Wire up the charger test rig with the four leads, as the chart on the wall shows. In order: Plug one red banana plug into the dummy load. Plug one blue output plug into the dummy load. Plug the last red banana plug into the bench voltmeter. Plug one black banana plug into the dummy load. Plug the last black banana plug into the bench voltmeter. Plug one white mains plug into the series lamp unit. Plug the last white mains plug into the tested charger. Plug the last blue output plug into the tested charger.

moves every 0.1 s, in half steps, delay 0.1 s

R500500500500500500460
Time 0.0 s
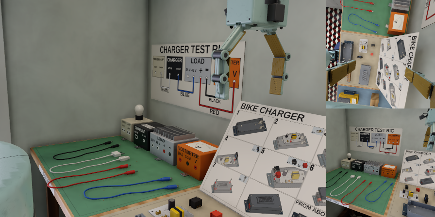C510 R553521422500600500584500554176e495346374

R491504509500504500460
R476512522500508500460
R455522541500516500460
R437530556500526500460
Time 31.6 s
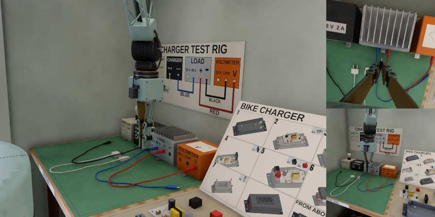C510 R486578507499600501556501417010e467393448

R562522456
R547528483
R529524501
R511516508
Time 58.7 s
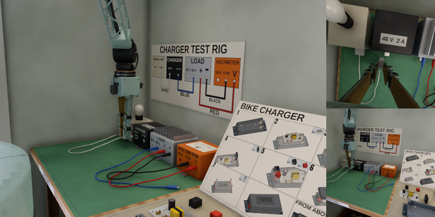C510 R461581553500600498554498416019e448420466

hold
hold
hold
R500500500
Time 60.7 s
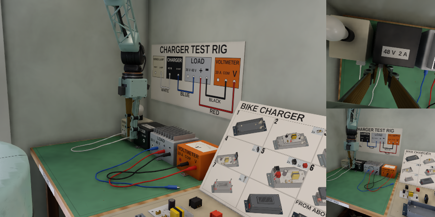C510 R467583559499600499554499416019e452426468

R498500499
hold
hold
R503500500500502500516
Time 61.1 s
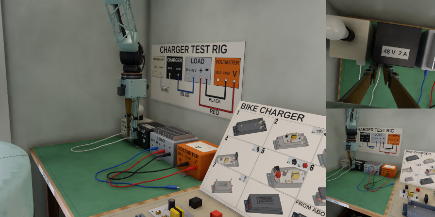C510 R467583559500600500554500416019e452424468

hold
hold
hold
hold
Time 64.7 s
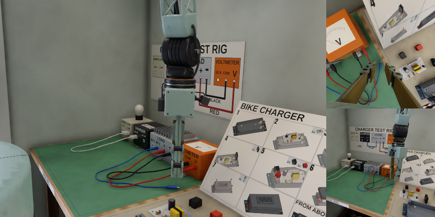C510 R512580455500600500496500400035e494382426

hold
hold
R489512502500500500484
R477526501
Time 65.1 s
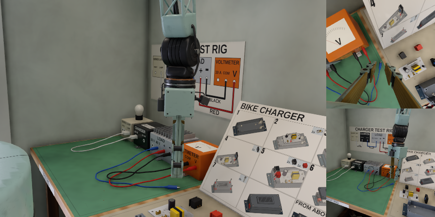C510 R512580455500600500496500400035e494382426

R473542500
R480548500
R489544502
R494532501
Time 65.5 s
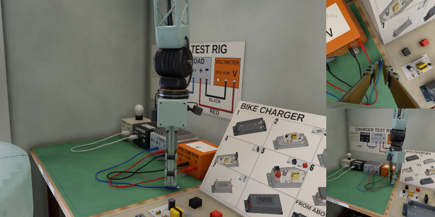C510 R507589455500600500496500400020e494388432

R498514499
R500504500
hold
hold
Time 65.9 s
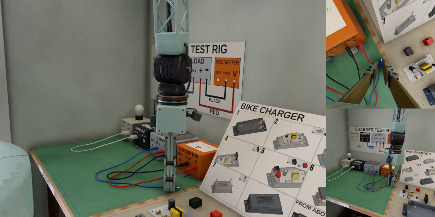C510 R507592455500600500496500400019e495391434

hold
R500500500500500500480
hold
hold
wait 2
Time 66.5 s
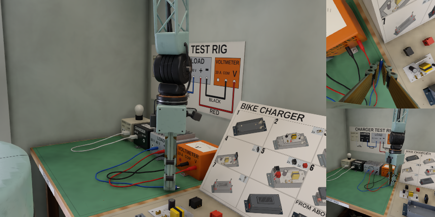C510 R507591455500600500496500400011e495391434

hold
R500496500
R500480500
R499458502
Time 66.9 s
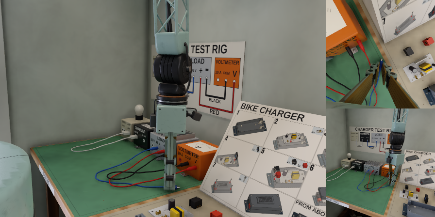C510 R507591455500600500496500400010e495391434

R493436512500496500500
R486428529500492500500
R473452560497486500500
R462482586497482500500
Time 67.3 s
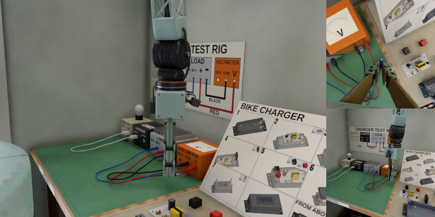C510 R506580458500600501498501400010e489382429

R454502603499478502500
R452502603502476501500
R453502605504476501500
R453502605504474501500
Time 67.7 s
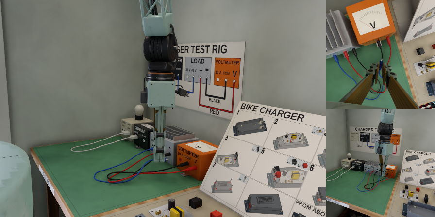C510 R497577477500600498513498401010e478384436

R453500602504474501500
R453502602504474501500
R452502603503474502500
R454502603503474502500
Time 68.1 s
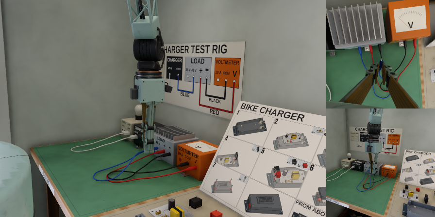C510 R487577498501600498532498405010e468390445

R454502603504476501500
R454502603506478502500
R453502602504482501500
R457504600504484501500
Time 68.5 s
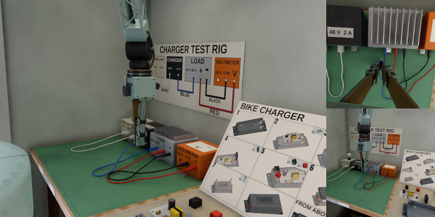C510 R478577520500600498548498412010e460398453

R471512590
R489522576
R505528551
R514528525
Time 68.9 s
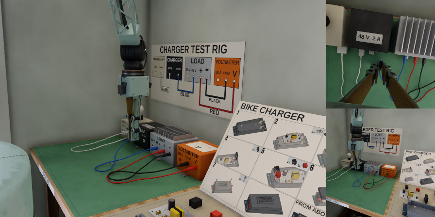C510 R471579539501600498554498416010e455409460

R511516508
R507506500
hold
hold
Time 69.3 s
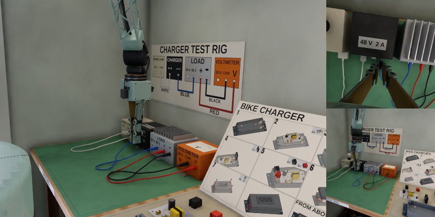C510 R473583542500600500554500416010e456413462

R500502500
hold
hold
hold
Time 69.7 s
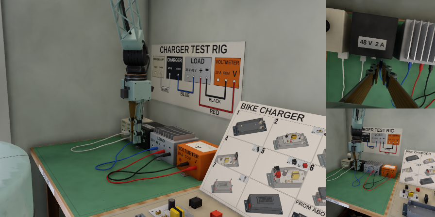C510 R473583542500600500554500416010e456413462

R503500502
R506500505
R510500507
R510500507
R514500508
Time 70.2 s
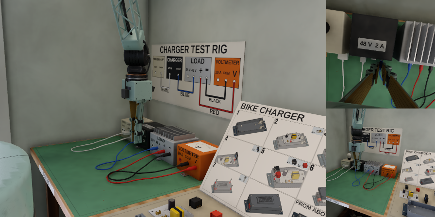C510 R474583543500600500554500416010e457414462

R516500509
R519500511
R519500514
R518500513
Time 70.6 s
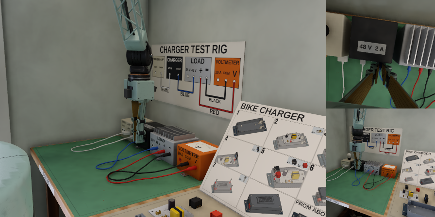C510 R476583544499600499554500416010e458416463

R511500508
R505500504
R497500500
R497500498
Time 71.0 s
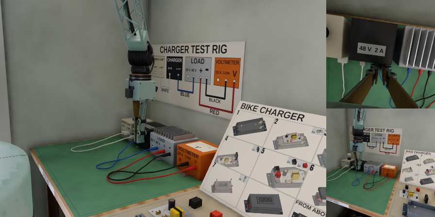C510 R476583544499600499554500416010e459416463

hold
hold
R501500498500500500540
R501500498500500500540
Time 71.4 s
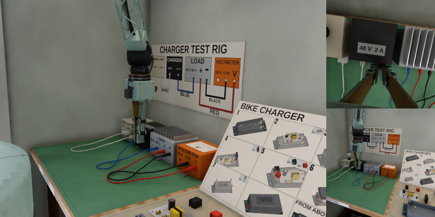C510 R476583544500600500554500416010e458415462

R500500497500500500540
R498500499498500499540
R498498499498500499540
R499500502
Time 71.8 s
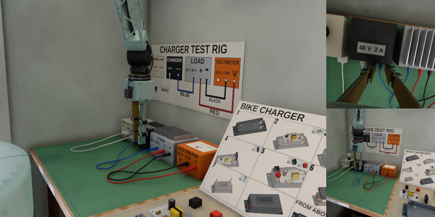C510 R476583544500600500554500416042e458415462

hold
hold
R498488499
R497468498
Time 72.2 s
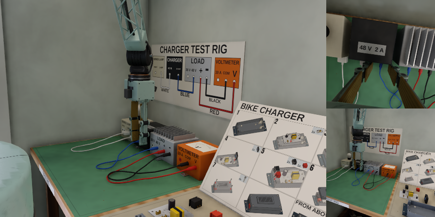C510 R476583544500600500554500416060e458415463

R490440493
R479418487
R465406477
R449406468
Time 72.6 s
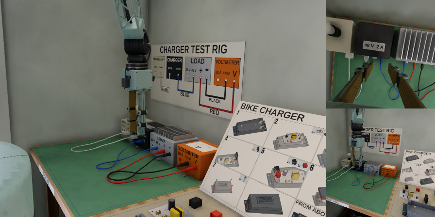C510 R473570542500600501554500416060e456406458

R443412463
R440416463
R448428467
R462448474
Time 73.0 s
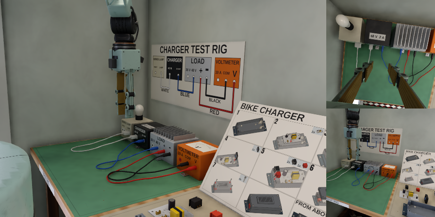C510 R461551535501600502554501416060e448389449

R476470485496500502500
R490488493
hold
hold
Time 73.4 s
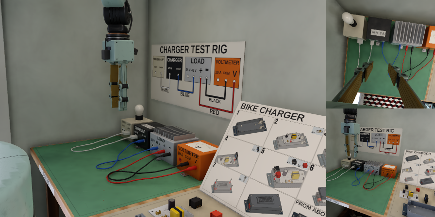C510 R457545532501600501554500416060e444382444

hold
hold
hold
hold
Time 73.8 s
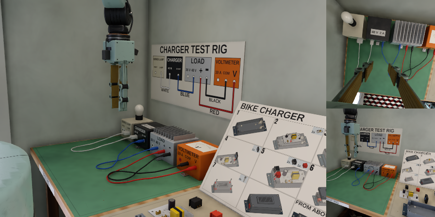C510 R457546532500600500554500416060e445382444

hold
hold
hold
hold
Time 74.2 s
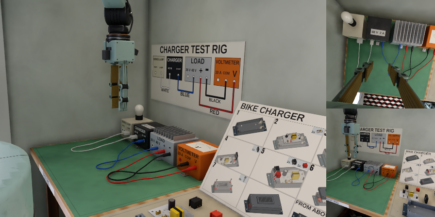C510 R457546532500600500554500416060e445382445

hold
hold
hold
hold
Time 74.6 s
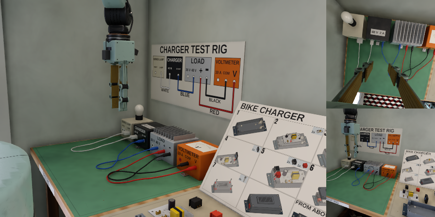C510 R457546532500600500554500416060e445382445

done
